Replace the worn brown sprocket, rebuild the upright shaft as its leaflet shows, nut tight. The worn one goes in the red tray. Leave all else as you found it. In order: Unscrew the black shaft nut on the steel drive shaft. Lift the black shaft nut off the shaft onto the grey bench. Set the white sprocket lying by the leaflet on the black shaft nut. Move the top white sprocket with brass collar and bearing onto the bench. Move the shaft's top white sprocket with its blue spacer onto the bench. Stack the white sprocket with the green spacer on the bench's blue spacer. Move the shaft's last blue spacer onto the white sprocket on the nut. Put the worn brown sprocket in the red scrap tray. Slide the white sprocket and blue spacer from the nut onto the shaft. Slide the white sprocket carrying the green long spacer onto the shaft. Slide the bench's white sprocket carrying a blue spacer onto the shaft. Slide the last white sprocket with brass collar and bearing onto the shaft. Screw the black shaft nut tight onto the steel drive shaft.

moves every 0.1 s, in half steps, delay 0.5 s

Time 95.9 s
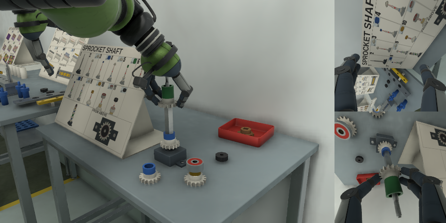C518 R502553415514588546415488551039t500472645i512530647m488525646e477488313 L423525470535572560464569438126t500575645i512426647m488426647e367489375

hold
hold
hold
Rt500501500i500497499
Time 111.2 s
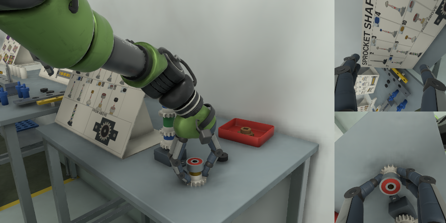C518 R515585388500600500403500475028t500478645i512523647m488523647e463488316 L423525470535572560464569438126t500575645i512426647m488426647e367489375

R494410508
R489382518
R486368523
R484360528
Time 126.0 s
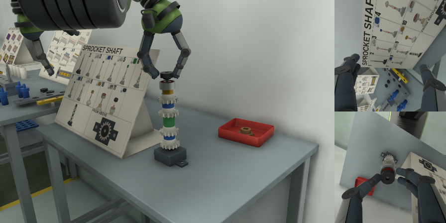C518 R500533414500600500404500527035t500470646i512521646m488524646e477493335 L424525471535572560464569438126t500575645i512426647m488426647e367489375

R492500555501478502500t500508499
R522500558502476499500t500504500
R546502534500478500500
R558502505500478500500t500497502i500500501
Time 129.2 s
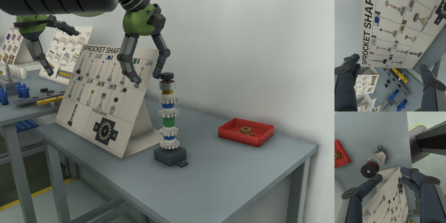C518 R491534413500600500419500442038t500475645i512530647m488529646e479489316 L423525471535572560464569438126t500575645i512426647m488426647e367489375

R466500446500482500500t500506500
R447500472500480500500t500508499
R444500509500480500500t500509499
R456500539501478502500t500507499
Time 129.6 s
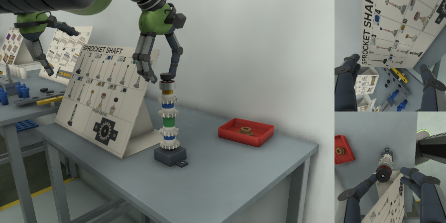C518 R499534411500600500426500433050t500463646i512530647m488529646e474489315 L423525471535572560464569438126t500575645i512426647m488426647e367489375

R484500557500478500500
R515502556498478501500
R543502537500480500500t500497501
R560500517500482500500t500495501
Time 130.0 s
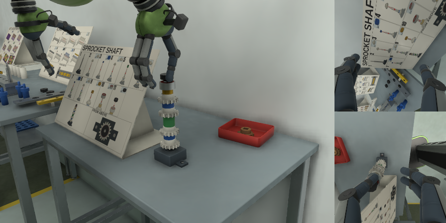C518 R496534402500600500433500426045t500468646i512530647m488529646e472484305 L424524470535572560464570438126t500575645i512426647m488426647e368489375

R560500511500486500500t500492502
R554502510t500491501
R536502508t500497500
hold
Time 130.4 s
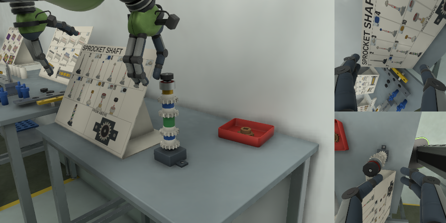C518 R492534410500600500443500418036t500476644i512530647m488529646e475487309 L423525471535572560464569438126t500575645i512426647m488426647e367489375

Rt500501500
hold
R496500501t500502500
hold
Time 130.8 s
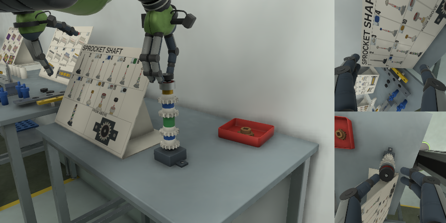C518 R500535413500600500449500414045t500468646i512530647m488529646e470488315 L423525471535572560464569438126t500575645i512426647m488426647e367489375

R496500493
R490498482
R493498471
R505498463
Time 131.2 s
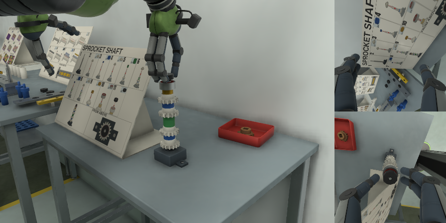C518 R502535414500600500449500414045t500468646i512530647m488529646e470489316 L424525470535572560464569438126t500575645i512426647m488426647e368489375

R511500455
R503500449
R486502448t500505499
R463500455t500507499
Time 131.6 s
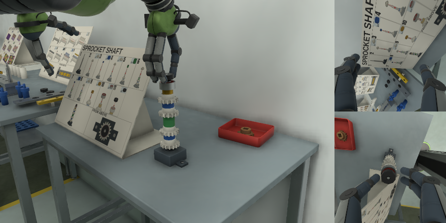C518 R501535413500600500449500414044t500469646i512530647m488529646e470489315 L423525471535572560464569438126t500575645i512426647m488426647e367489375

R447502472500500500500t500510499
R436500497t500512498
R441498527t500508499
R463498549
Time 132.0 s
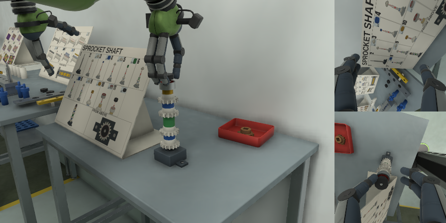C518 R502534407500600500449500414050t500463646i512530647m488529646e467486310 L424525471535572560464569438126t500575645i512426647m488426647e367489375

R479500555t500498501
R485500547t500496501
R497502537t500495501
R518500536
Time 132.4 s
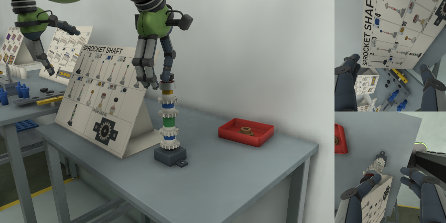C518 R495535402500600500448500415040t500472645i512530647m488529646e469483303 L424524470535572560464570438126t500575645i512426647m488426647e368489375

R543498531
R562498516
R560498504
hold
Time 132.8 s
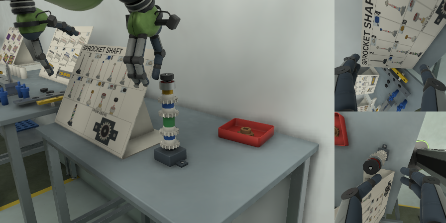C518 R491535410501600500449500414041t500471645i512530647m488529646e475486309 L423525471535572560464569438126t500575645i512426647m488426647e367489375

R520500498
hold
hold
hold
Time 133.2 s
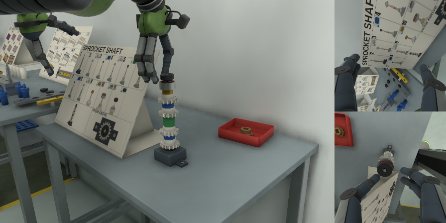C518 R498535414500600500449500414044t500469646i512530647m488529646e473489315 L423525470535572560464569438126t500575645i512426647m488426647e367489375

Rt500505500i500495500m500497501
R501500497t500513500i500487500m500489501
hold
Rt500511500i500488500m500488500
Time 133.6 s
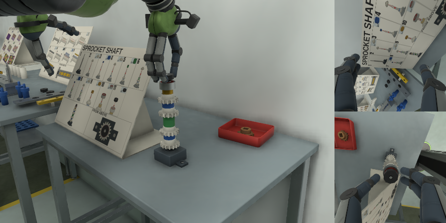C518 R502535414500600500449500414044t500469646i512530647m488529646e470489317 L423525471535572560464569438126t500575645i512426647m488426647e367489375

Rt500508497i500494498m500494498
R499498498t500518492i500487495m500487495
Rt500526486i500480491m500480491
R499498498t500524488i500482492m500482492
Rt500524488i500481492m500481492
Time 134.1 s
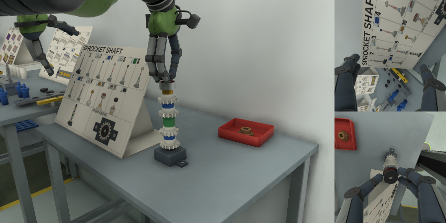C518 R502535414500600500449500414026t500478646i512521647m488522647e470489317 L423525471535572560464569438126t500575645i512426647m488426647e367489375

R499496496500502500500t500526487i500480491m500480491
R499496496502516499500t500527486i500479491m500479491
R499496498502534499500
R499496496500558500500
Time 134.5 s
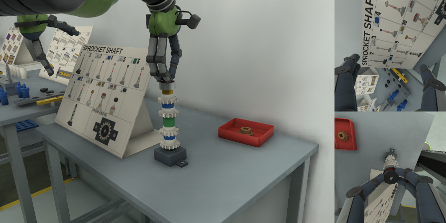C518 R502535414500600500449500414020t500481645i512518646m488519647e470489317 L423525471535572560464569438126t500575645i512426647m488426647e367489375

R499496496500578500500
R499496496500592500500
R499496496502598499500
R499496496501600497500
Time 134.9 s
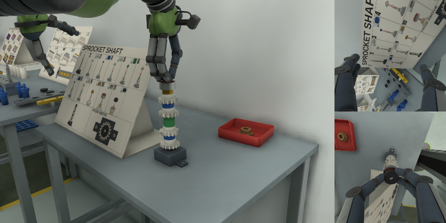C518 R502535414500600500445500416020t500481645i512518646m488519646e470489317 L423525471535572560464569438126t500575645i512426647m488426647e367489375

R499496496499600498500
R499496496499600498500
R499496496500598500500
R499496498499586498500
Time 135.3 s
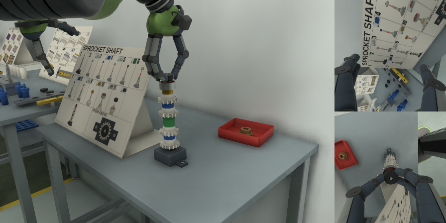C518 R502535414499600500416499446020t500481644i512518646m488519646e473490319 L424525471535572560464569438126t500575645i512426647m488426647e367489375

R499496498499568498500
R499496498499542498500
hold
R499496498500508500500
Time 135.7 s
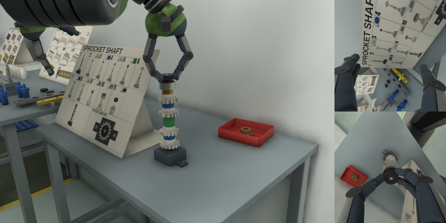C518 R502535414500600500400500499020t500482644i512518646m488519646e476492327 L423525471535572560464569438126t500575645i512426647m488426647e367489375

hold
hold
hold
hold
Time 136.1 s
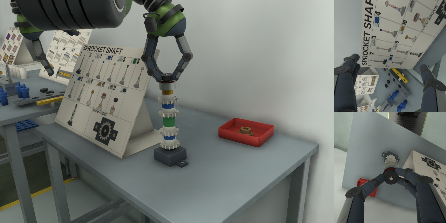C518 R502535414500600500406500534020t500482644i512518646m488519646e477493335 L423525471535572560464569438126t500575645i512426647m488426647e367489375

hold
R499494498
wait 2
Rt500514495i500489496m500488496
Rt500499500i500499500m500499500
Rt500498500i500501500m500501500
Rt500497500i500502500m500502500
R499496498t500497500i500503500m500503500
hold
Ri500502499m500503499
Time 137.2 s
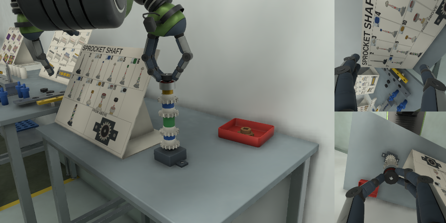C518 R502535414500600500407500536021t500481645i512519646m488520646e477493335 L423525471535572560464569438126t500575645i512426647m488426647e367489375

Rm500501499
Rt500499500i500502500m500501500
Rt500498500
R499500498500492500500
